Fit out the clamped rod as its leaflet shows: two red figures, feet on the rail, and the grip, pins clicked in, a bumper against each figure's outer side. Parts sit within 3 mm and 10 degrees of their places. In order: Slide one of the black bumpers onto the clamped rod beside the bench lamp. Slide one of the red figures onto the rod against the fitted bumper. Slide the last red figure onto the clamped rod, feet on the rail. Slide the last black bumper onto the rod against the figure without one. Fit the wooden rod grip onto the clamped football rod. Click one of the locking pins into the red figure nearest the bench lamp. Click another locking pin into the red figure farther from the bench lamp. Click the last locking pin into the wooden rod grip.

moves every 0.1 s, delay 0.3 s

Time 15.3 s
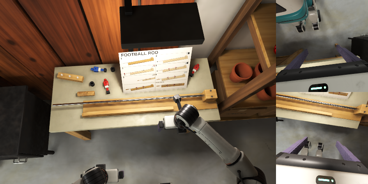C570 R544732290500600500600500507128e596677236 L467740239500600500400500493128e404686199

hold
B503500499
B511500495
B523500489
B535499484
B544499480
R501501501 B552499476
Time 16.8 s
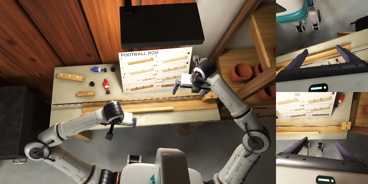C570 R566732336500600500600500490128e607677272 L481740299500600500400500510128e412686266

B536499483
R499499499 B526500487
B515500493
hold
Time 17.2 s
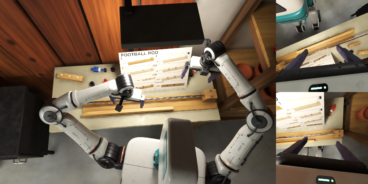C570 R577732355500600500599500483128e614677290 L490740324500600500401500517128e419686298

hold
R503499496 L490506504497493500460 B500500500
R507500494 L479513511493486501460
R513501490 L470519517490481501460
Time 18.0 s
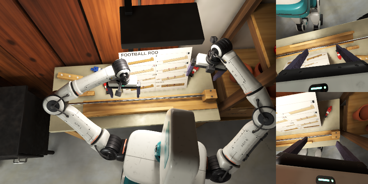C570 R584732356500600500598500481128e620677292 L483746336501599488400500496114e418692309

R529500476 L464524522489474496460e486524495
R528499475 L464524522490475495471e488522495
R527500476 L465524523491475494500e490520495
R524500479 L466523524491474493500
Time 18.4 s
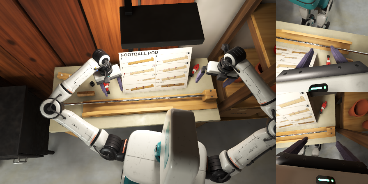C570 R596732346500600501598500481128e631677283 L467757345513595473410501457065e410703307

R520500483 L466523525492474492500
R515500488 L465523526494474491500
R510500492 L466523527494474490500
R504500496 L466523528495474490500e499519504
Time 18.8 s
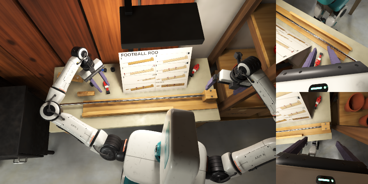C570 R607732337500600501598501481128e642680272 L451767355535588468433500426047e406712305

R501500499 L467523528497475490500
L470524525498478490500
L475525521499482492500
L486525514500489496500
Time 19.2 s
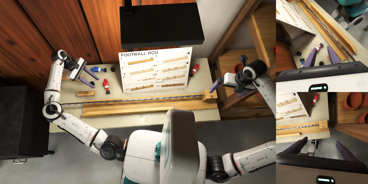C570 R611732334500600500598500481128e645682269 L436777366559578479467499406047e404720306

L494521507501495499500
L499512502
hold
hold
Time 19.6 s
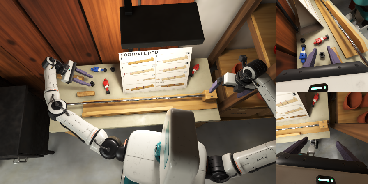C570 R611732334500600500598500481128e645682269 L427788374570571492489499401047e406726310

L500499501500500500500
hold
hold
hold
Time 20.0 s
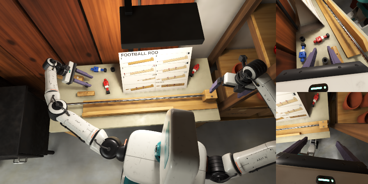C570 R611732334500600500598500481128e645682269 L427790374570571493490500401047e406727310

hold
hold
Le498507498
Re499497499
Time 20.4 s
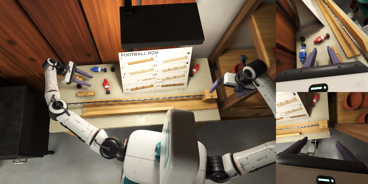C570 R611732334500600500598500481128e645682269 L427790374570571493490500401047e406727310

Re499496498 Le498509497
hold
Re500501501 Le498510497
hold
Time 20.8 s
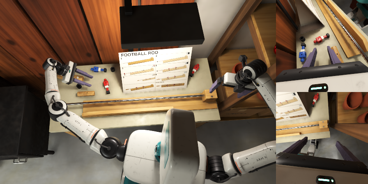C570 R611732334500600500598500481128e645681269 L427790374570571493489500401047e406729310

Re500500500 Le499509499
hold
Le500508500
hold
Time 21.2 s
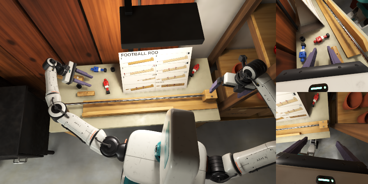C570 R611732334500600500598500481128e645681269 L427790374570571493490500401047e405732309

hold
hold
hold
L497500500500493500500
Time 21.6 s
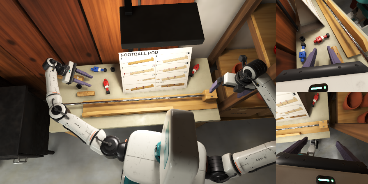C570 R611732334500600500598500481128e644682269 L427790374570571493490500401047e405736309

L494500499500485500500
L492499499500480500500
L491500500500478500500
L491500500500478500500
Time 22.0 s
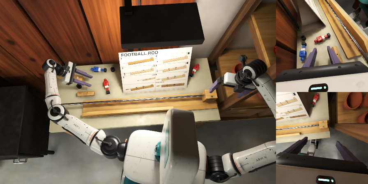C570 R611732334500600500598500481128e644682269 L426790374570571498497500400047e404735307

L490500500500478499500
L490500500500478499500
L489500500500478500500
L489500500501478500500
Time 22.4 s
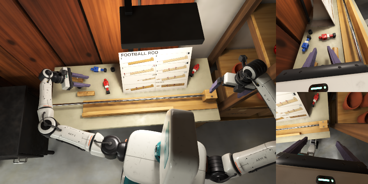C570 R611732334500600500598500481128e644682269 L422790374567571520529500404047e397733290

L489500500501478500500
L489500499500478500500
L488500499500479500500e500494473
L487500499500479500500
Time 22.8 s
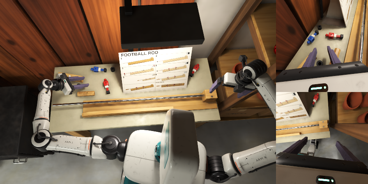C570 R611732334500600500598500481128e644682269 L417790374557571542559500420047e394729275

L488501499500478500500
L488501498500478500500
L487500498500478500500
L487500498500478500500
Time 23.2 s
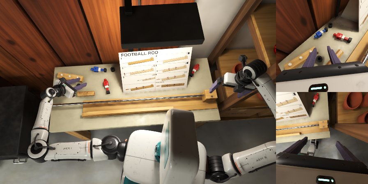C570 R611732334500600500598500481128e644681269 L412790374540571558583500443047e394725263

L488500498500479500500
L490500497500482500500
L493500498500487499500
L497500499500493499500
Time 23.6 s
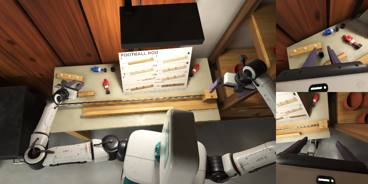C570 R611732334500600500598500481128e644681269 L406790373518571568597500474047e396717257

L499500500
hold
hold
hold
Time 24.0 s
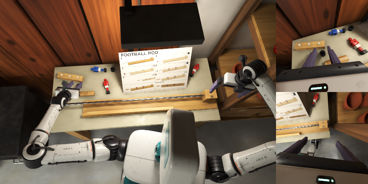C570 R611732334500600500598500481128e644681269 L404790372507571570599500490047e398707258

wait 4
L499509500
L499518499e498505506
L500522499e498505509
L500521500e498504511
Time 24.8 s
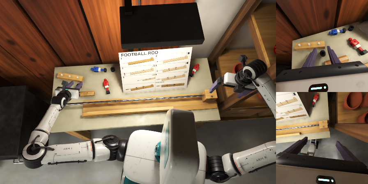C570 R611732334500600500598500481128e644681269 L404790372507571570599500490047e398707259

L500518500e498502510
L500512500e499501507
L500506500e500500504
Le500500501
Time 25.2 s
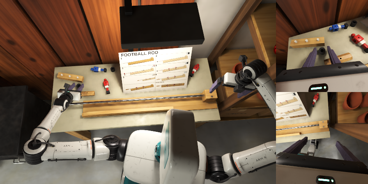C570 R611732334500600500598500481128e644682269 L404800372508571570599500490047e397709262

hold
hold
L500500499500500500470
hold
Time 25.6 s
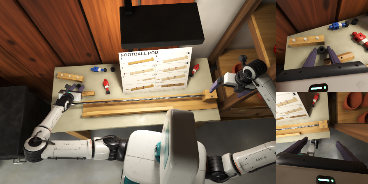C570 R611732334500600500598500481128e644682269 L404802372508571570599500490047e397709265

L500500500
hold
hold
hold
L500497500
